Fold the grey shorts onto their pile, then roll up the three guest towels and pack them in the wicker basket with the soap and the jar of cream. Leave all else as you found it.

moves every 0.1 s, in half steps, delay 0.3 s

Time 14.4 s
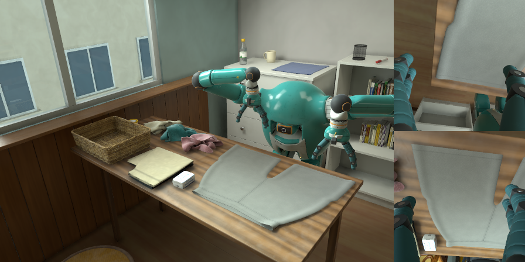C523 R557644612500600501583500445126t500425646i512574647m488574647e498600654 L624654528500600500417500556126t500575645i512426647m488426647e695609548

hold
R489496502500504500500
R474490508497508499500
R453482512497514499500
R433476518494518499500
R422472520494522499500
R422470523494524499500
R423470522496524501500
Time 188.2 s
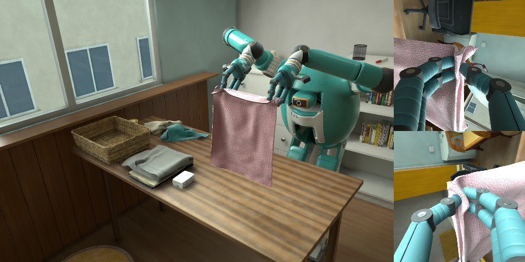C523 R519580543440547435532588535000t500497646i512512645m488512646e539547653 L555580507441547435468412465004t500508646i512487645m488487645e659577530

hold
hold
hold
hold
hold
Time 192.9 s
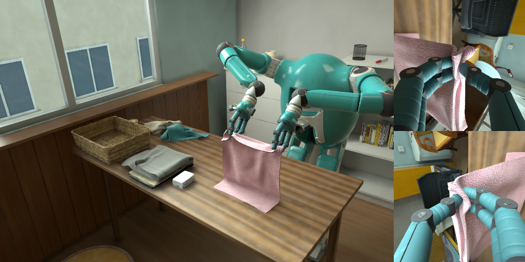C523 R529634555448563442542578546000t500497646i512512645m488512646e530564649 L565633519447563443458422454004t500508646i512487645m488486646e667600525

R539554544507500493500 L539554544509500492500
R539554544509500492500 L539552544509500492500
R540552543511500491500 L540554543509500492500
R540552543511500491500 L540552546509500492500
R539550544512500492500 L541550545511500491500
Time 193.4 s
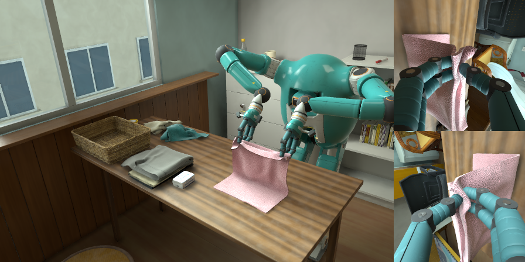C523 R539648566452570447548571552000t500497646i512512645m488512646e528569648 L576648531451570448452429448004t500507646i512486645m488486646e670605525

R540552546511500491500 L540550546512500490500e508518502
R541550545511500491500 L540548546512500490500e507516503
R541550545512500490500 L541548547512500490500e505520504
R542552546514500488500 L543552548513500487500e504526502
R545554550515500486500 L545554550515500486500e505528504
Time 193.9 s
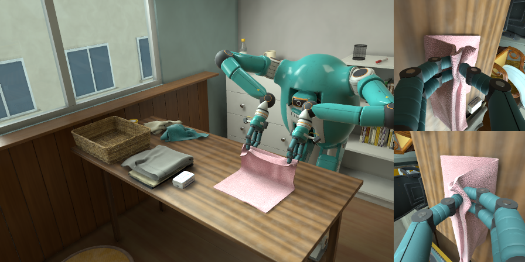C523 R550662579459579454553562558000t500497646i512512646m488512646e528575645 L587662543458579455447438442004t500507646i512486646m488486646e673611525

R542550549516500485500 L543550548516500485500e505524504
R541546547518500483500 L542544546518500483500
R539540544518500483500 L539538544518500483500
R535532539519500485500 L535530539518500483500
R532524534521500484500 L530524535520500482500
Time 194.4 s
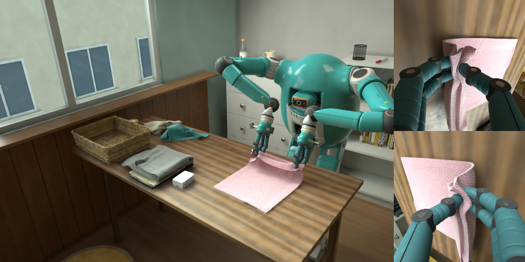C523 R562676591469588465560547565000t500497646i512513646m488513646e528582642 L599675556468588466440453435004t500507645i512486646m488485646e674618526

R528522532521500481500e500502500 L528522532521500481500
R524518530521500481500 L525516527521500481500
R521514525521500481500 L521512525520500482500
R515508519518500483500 L517508518517500486500
R510504512511500488500 L510504512514500488500
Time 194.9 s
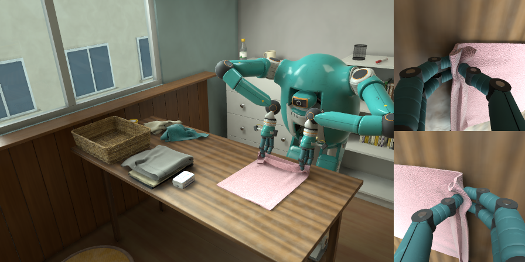C523 R572684602484597482565524572000t500497646i512513646m488513647e528585642 L608683566483597482434476429004t500506645i512485646m488485647e674621527

R506502506507500493500
R501500502503500498500 L501500502503500498500
hold
hold
R499500498505500497500 L500500500504500495500
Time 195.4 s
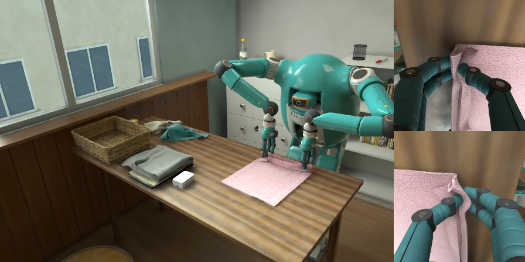C523 R575686606495600494567508574000t500498645i512513646m488513647e527585643 L612685570494600494432491427004t500506645i512485646m488484647e674621527

R499498496511500491500 L502498499510500489500
R498498497518502483500 L498496497517500482500
R496500498523500480500 L497498495523500477500e483490499
R495500496526500478500 L497500495525500476500
R495500496528500477500 L497500495525500476500
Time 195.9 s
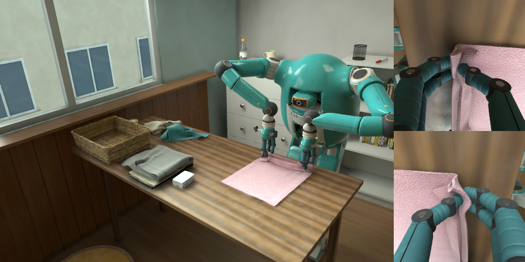C523 R575685605499600499567501574000t500498645i512513646m488513647e526585643 L612684570499600499432499427004t500506645i512485646m488484647e673620527

R496502498527500475500 L495500496526500478500
R499504498525500476500 L497502495526500478500
R498504497526500478500e504532488 L498504497525500476500
R498504497526500478500 L498504497525500476500
R495504496528500477500 L496504493525498476500
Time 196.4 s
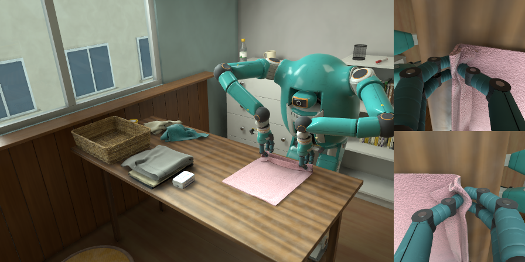C523 R575685605521595522564470570000t500498645i512513646m488513647e526592643 L611684569521595522435530430004t500505644i512485647m488484647e668621528

R494504494527500475500 L493504493525498476500
R493508493525500476500 L493506493525500476500
R493508493526500478500t500520488 L492508491526500478500m500518492
R492508491526500478500m500482492e531546470 L492508488526500478500e454508521
R492508491526500478500e534546468 L492508488523500477500e448500522
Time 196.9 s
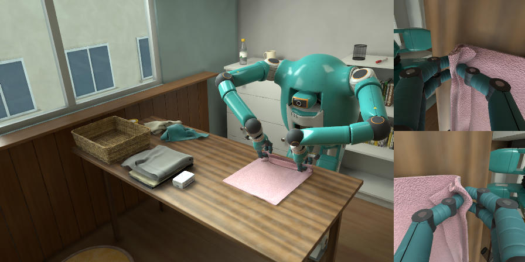C523 R574686604540580544554440559000t500499645i512514646m488514647e528604639 L611685569541580544446560441003t500504644i512484647m488483647e659626531

R493506493521500481500 L492504491518500481500e453500519
R495506496516500487500 L494506494513500487500e466504518
L497502495507500496500e482500509
R499500498502500499500 L499500498502500499500
hold
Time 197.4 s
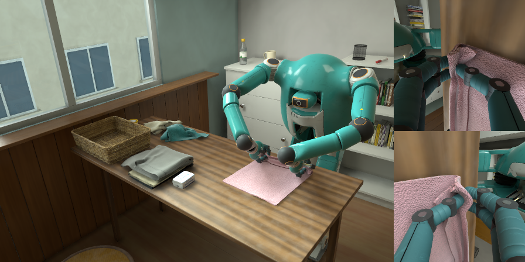C523 R572687602554560559540420544000t500499644i512514647m488514647e536615631 L609686567555560559460580456003t500503643i512484647m488482648e647627537

hold
R496502498 L498502497
R492502496498500501500 L495502492e491492501
R489502490497500502500 L491502487499500503500e486486500
R486500485 L487500484498500504500e486484500
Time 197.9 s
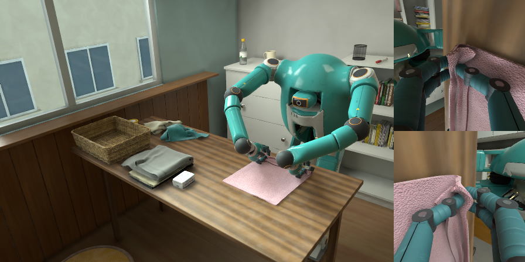C523 R572687602555558560539418542000t500499644i512514647m488514647e537616631 L609686566556558560461582457003t500503643i512484647m488482648e647627537

R485500484498500504500 L486500483497500502500e485486503
R486502485496500505500 L487502484497500502500e483488504
R488502489 L488502486497500502500e486488504
R492502491498500501500 L493502490e489490502
R495502496 L497502495498500501500
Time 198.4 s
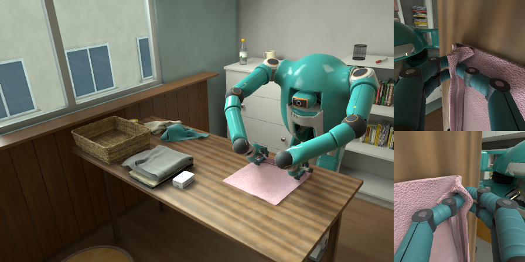C523 R569688598554560559541420544000t500499644i512514647m488514647e539616629 L606687563554560559460580456003t500503643i512484647m488482648e643623538

hold
hold
hold
R498500501t500519489i500484493m500482492 L501498497t500483491
R498498501t500510493i500489495m500488494 L502498496t500491495i500512495m500514494
